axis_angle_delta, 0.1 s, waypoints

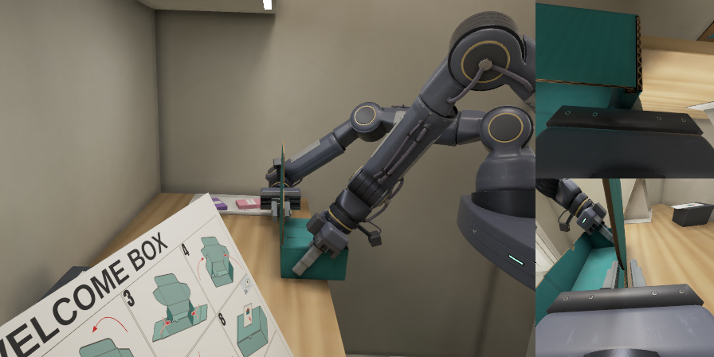R 593 -248 863, 8 98 -19, 100 -8 -3, 20. L 573 -44 829, 58 -5 -81, 9 100 0, 9. Base. Camera 708 711 1222, -8 -96 -26, -100 7 4

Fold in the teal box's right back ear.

right position: -0.5 -5.9 -0.1; rotation: -1.00 -0.03 0.00 10.7
left position: 0.0 0.1 -0.1; rotation: -0.74 0.39 -0.55 0.1; gripper: 0.4
base: 0.0 0.0 0.0
